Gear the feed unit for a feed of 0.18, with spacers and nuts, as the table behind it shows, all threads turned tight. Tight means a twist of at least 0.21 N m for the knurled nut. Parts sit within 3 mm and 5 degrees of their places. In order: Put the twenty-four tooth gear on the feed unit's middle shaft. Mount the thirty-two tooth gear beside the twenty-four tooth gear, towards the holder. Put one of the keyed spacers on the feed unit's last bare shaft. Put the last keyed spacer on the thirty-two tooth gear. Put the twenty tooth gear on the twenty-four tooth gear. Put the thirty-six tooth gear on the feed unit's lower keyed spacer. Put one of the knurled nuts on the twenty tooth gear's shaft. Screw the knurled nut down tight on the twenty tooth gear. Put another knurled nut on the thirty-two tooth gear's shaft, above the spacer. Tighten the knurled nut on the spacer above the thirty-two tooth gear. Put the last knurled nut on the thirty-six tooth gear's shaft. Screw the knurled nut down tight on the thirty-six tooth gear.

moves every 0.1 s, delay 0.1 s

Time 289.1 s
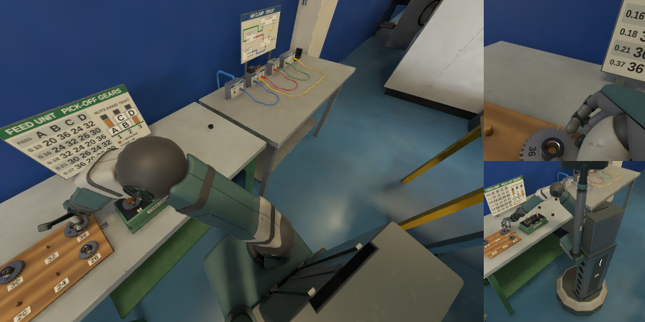C552 R353649293463585462428500569020t516523606i517572607m506543574e466554284

R496508496
R498505498
hold
hold
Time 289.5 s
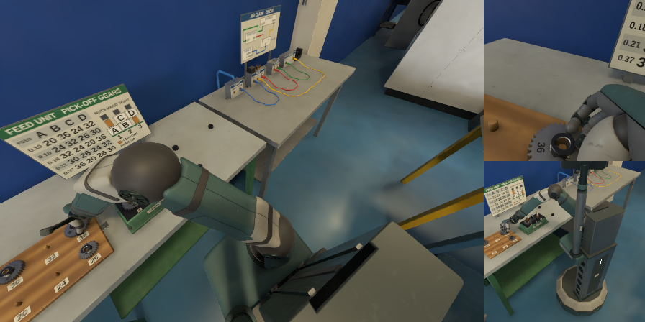C552 R351653292463585461427500569020t516523606i517572607m506543574e463557284

Rt501505500i501495500
hold
hold
Ri500495500
Ri499500500
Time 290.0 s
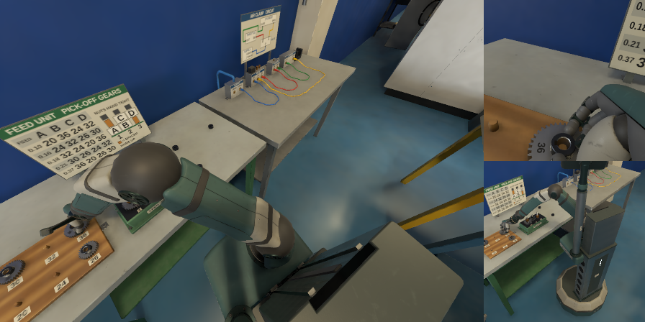C552 R351653292463585461427500569013t517527606i518567608m506543574e463557284

Rt500499499i500498499
Rt500505498i501493497m500500498
Rt501511495i503487494m500500497
R500500500501498499500t501513495i502487493m500500497
R500499500504496496500t501515494i502485493m500500497
R500499500507493494500i503485493m500500497
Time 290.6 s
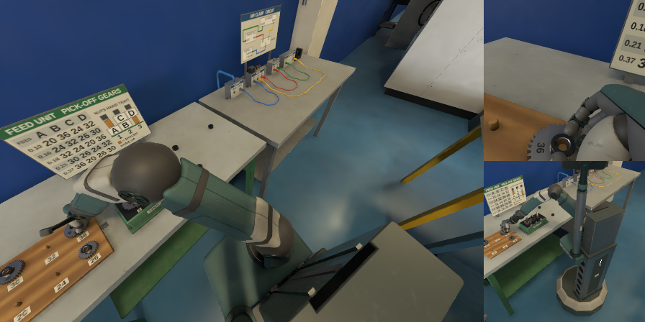C552 R351653291465586462426500567012t518528606i517565607m506543571e463557284

R500499500509490493500m500500497
R500499499510489493500m500500497
R499499499510488494500
R499499499510488494500i501484492m500500497
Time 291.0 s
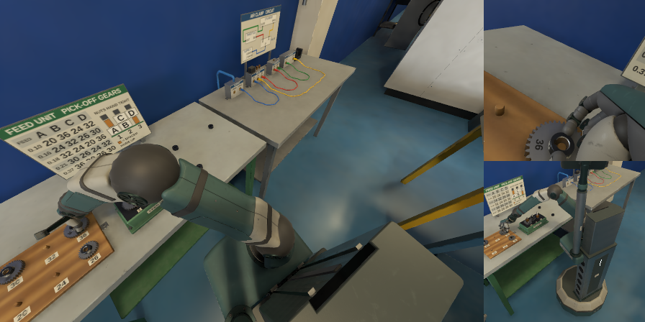C552 R352653292479593470417500556011t518528606i520565608m506543567e462558284

R499499499510487495500
R500500499510487495500
R500500500510487496500m500501498
R500500500510487496500
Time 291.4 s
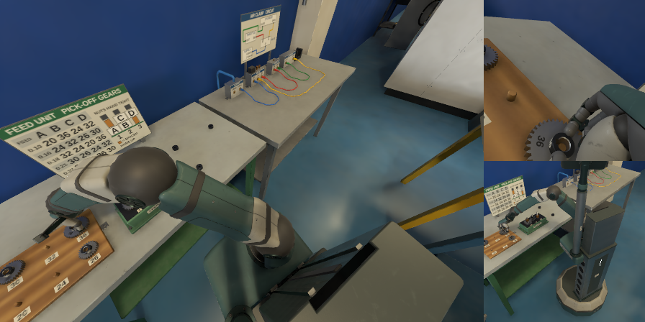C552 R352653292492598481408500539011t518528606i517565608m507543565e461559284

R500500499510486497500
R500500499510486498500
R500500499510486498500
R500500499510486498500
